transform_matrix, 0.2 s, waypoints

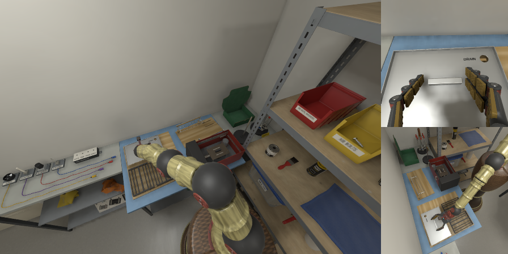R 762 360 53, 63 8 -78, 14 -99 1, 94. Base. Camera 55 175 1050, 62 -19 -76, -29 -96 1
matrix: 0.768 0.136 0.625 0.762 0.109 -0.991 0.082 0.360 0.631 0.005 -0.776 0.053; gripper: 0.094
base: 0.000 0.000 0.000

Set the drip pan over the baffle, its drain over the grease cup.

matrix: 0.768 0.136 0.626 0.763 0.107 -0.991 0.083 0.360 0.632 0.003 -0.775 0.050; gripper: 0.068
